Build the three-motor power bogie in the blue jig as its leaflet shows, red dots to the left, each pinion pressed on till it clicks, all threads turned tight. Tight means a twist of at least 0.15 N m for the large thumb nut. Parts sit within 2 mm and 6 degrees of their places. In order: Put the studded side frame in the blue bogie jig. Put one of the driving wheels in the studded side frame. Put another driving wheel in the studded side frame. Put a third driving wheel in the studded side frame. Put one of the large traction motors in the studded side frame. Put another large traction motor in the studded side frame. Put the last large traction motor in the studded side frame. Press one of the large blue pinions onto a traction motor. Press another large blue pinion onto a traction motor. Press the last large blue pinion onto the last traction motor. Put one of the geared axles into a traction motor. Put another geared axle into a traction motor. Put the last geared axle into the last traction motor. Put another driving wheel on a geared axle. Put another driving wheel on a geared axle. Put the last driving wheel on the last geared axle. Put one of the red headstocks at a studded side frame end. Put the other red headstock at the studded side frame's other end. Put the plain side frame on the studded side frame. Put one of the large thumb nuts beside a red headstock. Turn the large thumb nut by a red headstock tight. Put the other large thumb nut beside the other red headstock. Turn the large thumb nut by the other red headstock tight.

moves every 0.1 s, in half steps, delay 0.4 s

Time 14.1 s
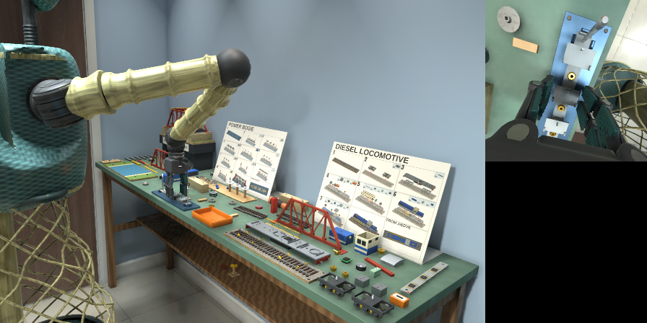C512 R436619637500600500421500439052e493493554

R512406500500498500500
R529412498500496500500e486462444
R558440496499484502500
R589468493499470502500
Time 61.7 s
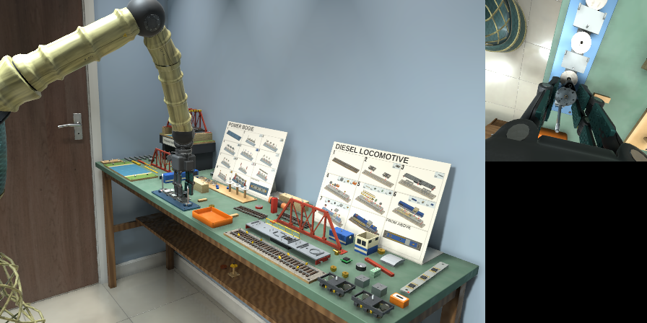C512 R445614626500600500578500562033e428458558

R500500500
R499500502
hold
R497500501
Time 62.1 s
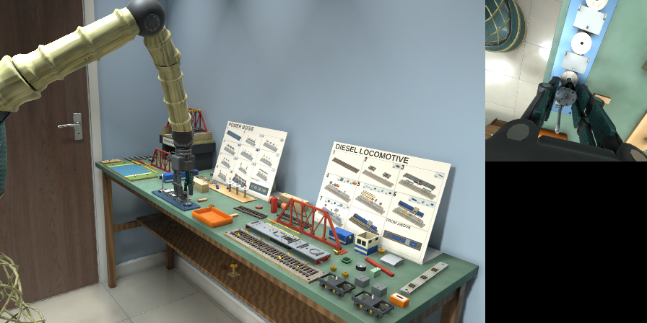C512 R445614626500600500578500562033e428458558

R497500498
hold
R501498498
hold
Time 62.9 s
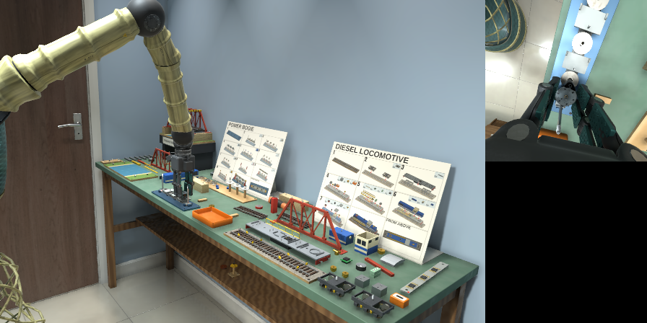C512 R445614626500600500578500562033e428458558

R500500500
R498500499
hold
hold
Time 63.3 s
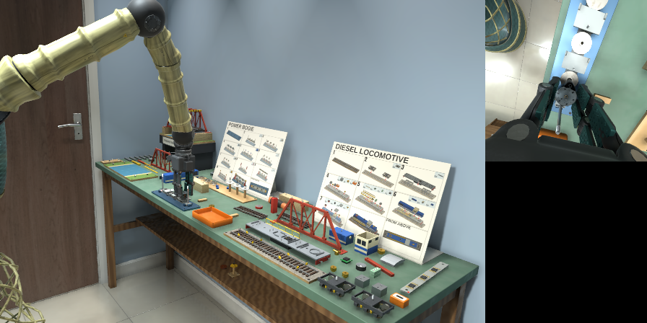C512 R445614626500600499578500562033e428458559

hold
R500500500
R500504500
R500506500
R500506500
R500506500
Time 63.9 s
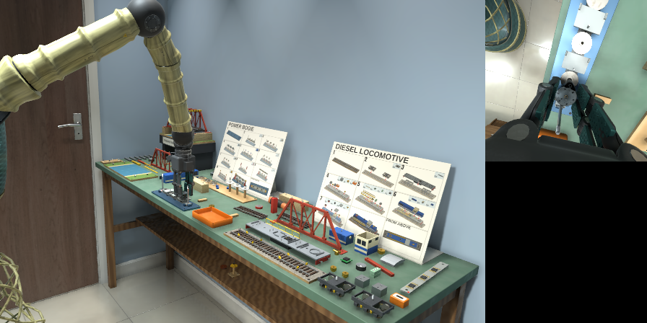C512 R445614626500600500578500562033e428458558

hold
R500500500
hold
hold
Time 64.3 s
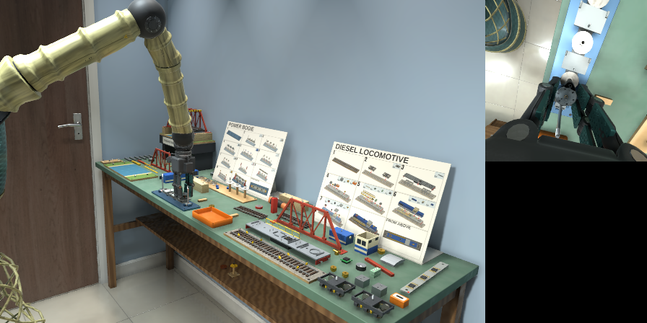C512 R445616626500600500578500562033e428459559

hold
hold
hold
R500500500500500500510
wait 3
R497498501
R497488501
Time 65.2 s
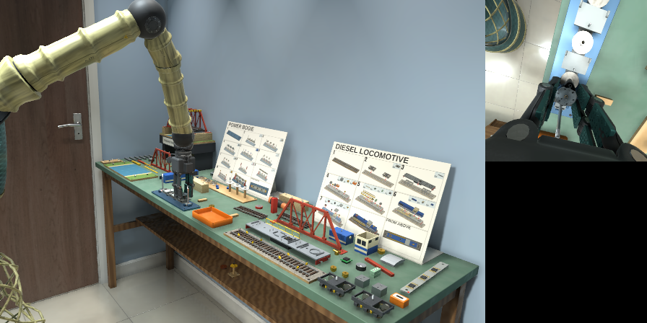C512 R445616626500600500578500562044e428459559

R499474502
R500446500
R498416499
R494404487500498500500
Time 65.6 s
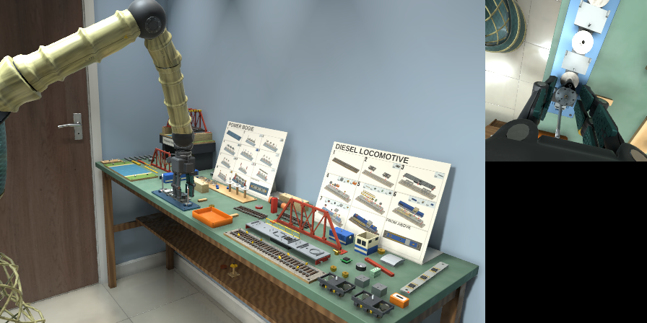C512 R445615626500600500578500562043e428459559

R486414469
R476440442500496500500
R465470416500492500500
R459490398499488502500
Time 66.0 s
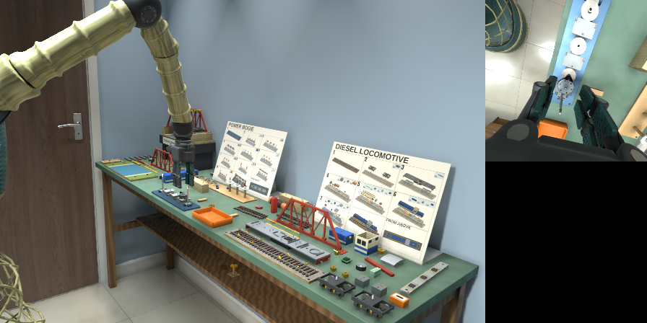C512 R445599625500600500578500563043e425449550

R455498389499486502500
R455502389500488500500
R458502397498490499500
R466500418497492501500
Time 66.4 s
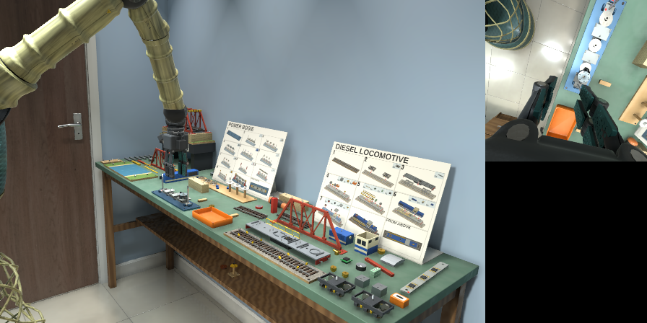C512 R438591608500600500574499567043e421439534

R478500446497494501500
R489500471
hold
hold
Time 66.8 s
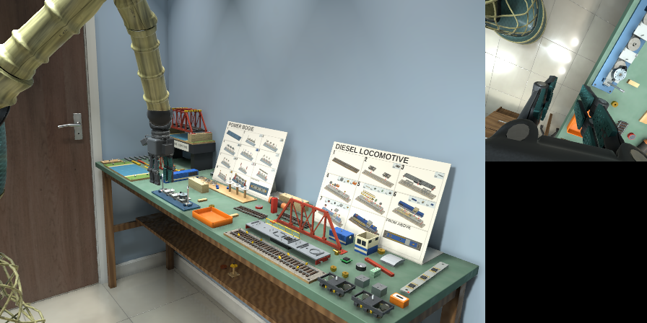C512 R429591585500600501568499573043e417433520

R499500502
B500500503
B501500509
B502500519
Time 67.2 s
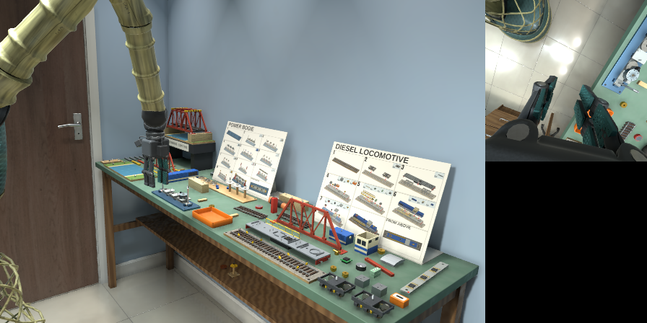C512 R428591583500600500568500573043e416432518

B503500528
R498500503 B504500537
R498500503500498500500 B505500545
B506500553
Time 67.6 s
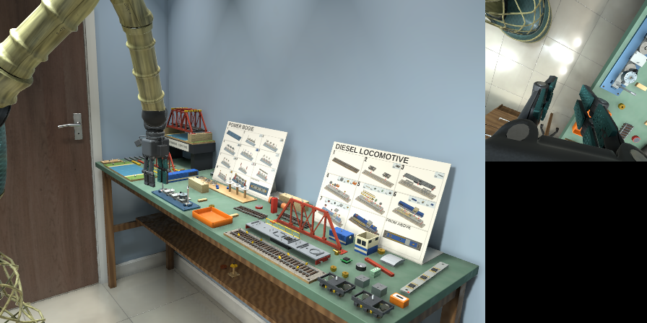C512 R427591589500600500565500576043e416432522

B507500560
B508500566
R498498503 B508500571
B509501575
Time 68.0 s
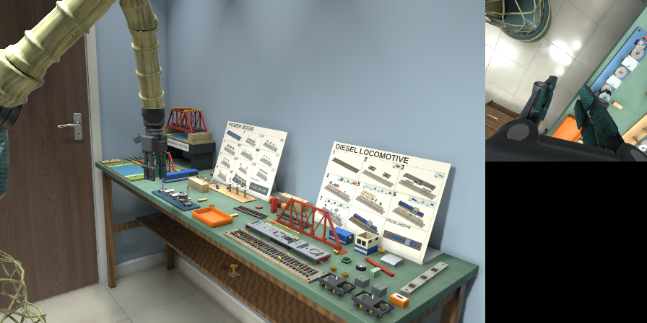C512 R419591614500600500552500585043e419432544

B509501578
R497500501 B509501579
B509501580
B509501580
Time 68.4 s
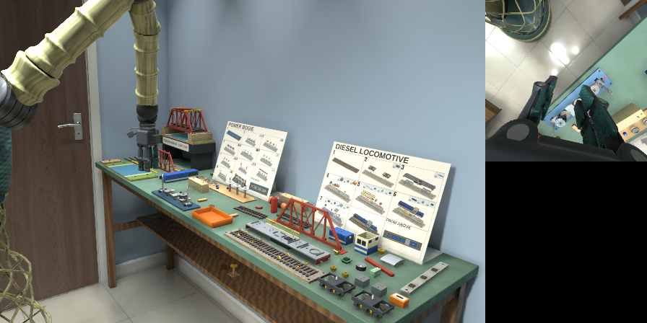C512 R404591644500600500535500594043e416432579

B509501579
B509501576
B509501572
B508501567
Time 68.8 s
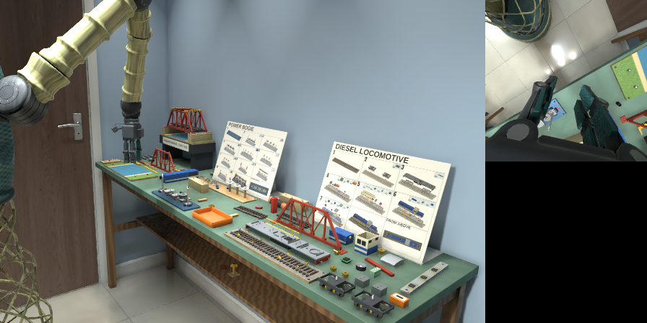C512 R372591681500600500509500600043e404432617

B507500562
R501498498 B506500556
B505500549
R501498498 B505500540
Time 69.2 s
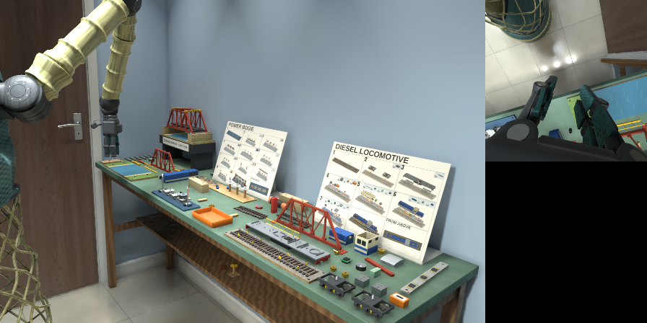C512 R341591703500600500487500599043e385432649

B504500532
R501500498 B502500523
B501500513
R504498498 B502500504
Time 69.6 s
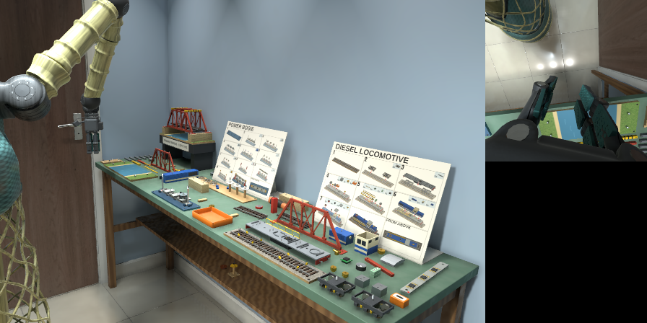C512 R321591713500600500474500597043e369432667

B509500497
R500500500 B520500491
B532500486
B542499482
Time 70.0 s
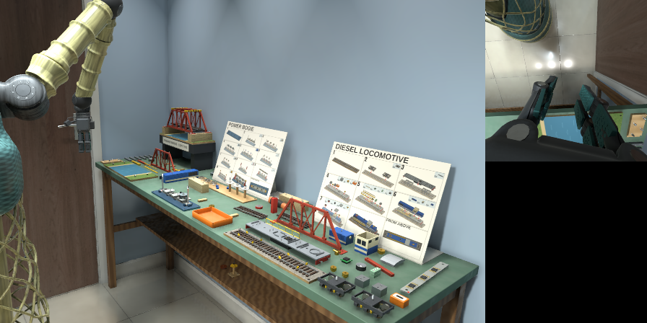C512 R314591716500600500470500595043e363432672

B551499478
R503500499500502500500 B558499476
B562499474
B564498473
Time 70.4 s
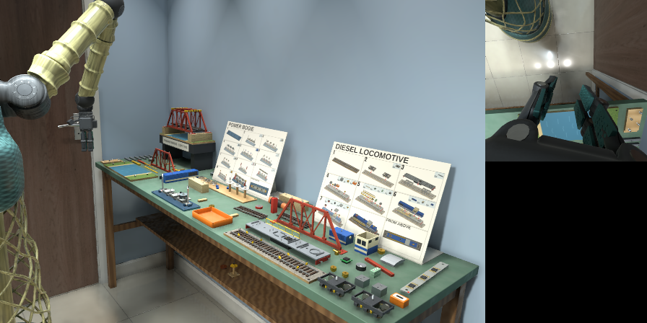C512 R316591728500600500474500597043e363432681

B563498474
B558499477
B552499481
B544499482
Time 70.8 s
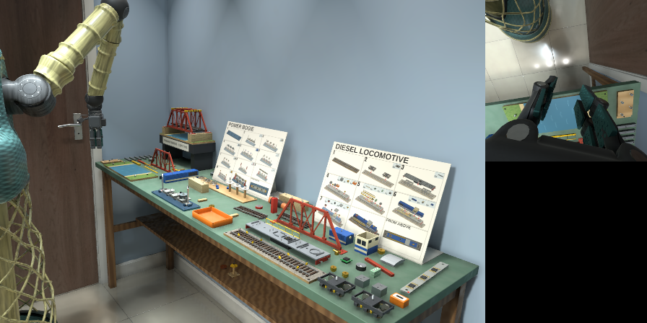C512 R320591747500600500482500598043e364432698

R497498498 B533499486
B521500492
hold
B502500494
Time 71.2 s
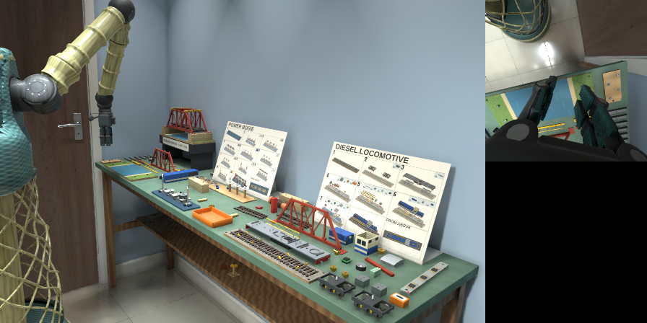C512 R325591767500600500489500599043e366432713

B500500484
B500500473
R503500499 B499500463
R504500498 B499500453
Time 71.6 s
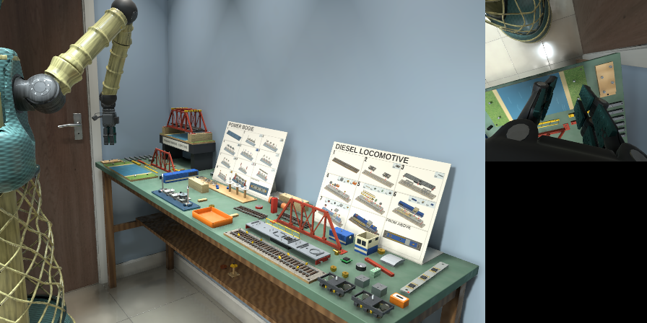C512 R327591769500600500491500600043e366432717

B500500444
B500500437
R500500500 B500500431
B500500427
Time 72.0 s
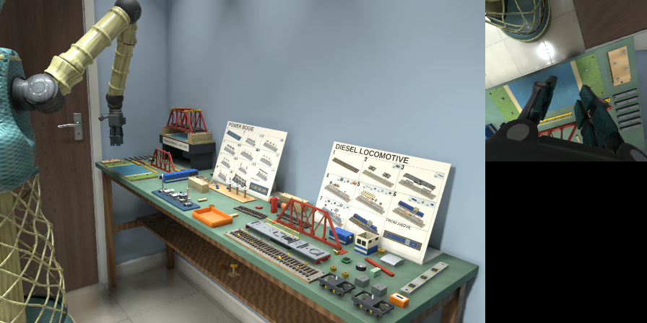C512 R346591758500600500503500600043e376432704

B500500424
B500500422
R498498499 B500500422
B500500424
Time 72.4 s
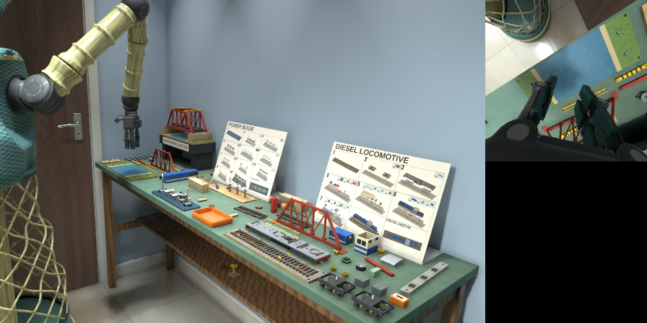C512 R369591739500600500522500598043e391432676

B500500427
B500500432
B500500439
B500500447
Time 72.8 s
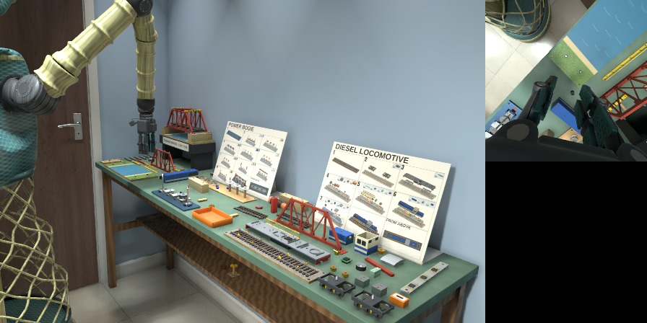C512 R394591708500600500544500590043e400432642

B500500455
R498500503 B500500465
B500500475
B500500486
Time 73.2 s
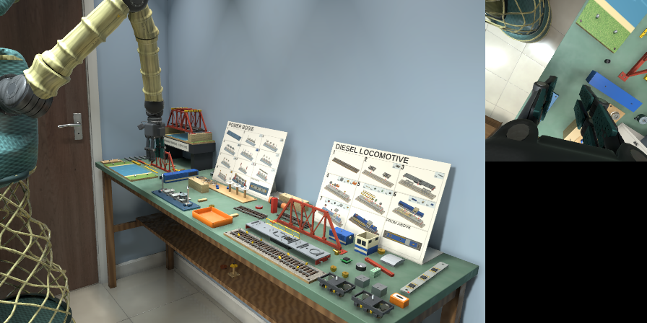C512 R408591679500600500560500580043e402432614

R498498503
hold
hold
R499500502
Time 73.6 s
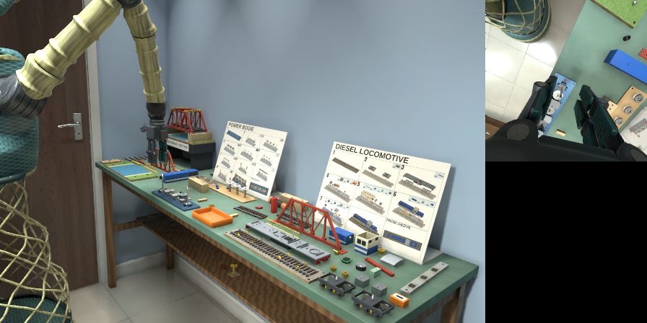C512 R412591667500600500566500575043e400432602

hold
hold
R508500514500494500521
R518500529500486500500
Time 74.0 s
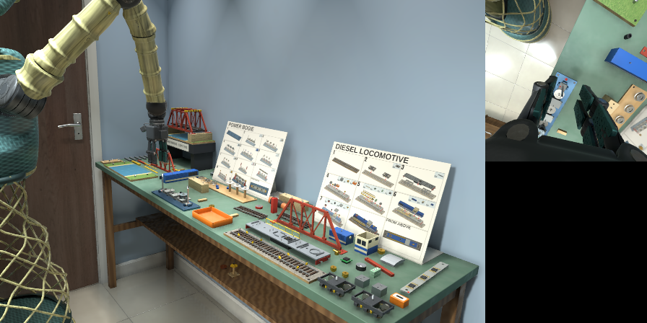C512 R412591667500600500566500575043e400432602

R536502553500470500500
R551504576500456500500
R561504590500444500500
R566502598500434500500
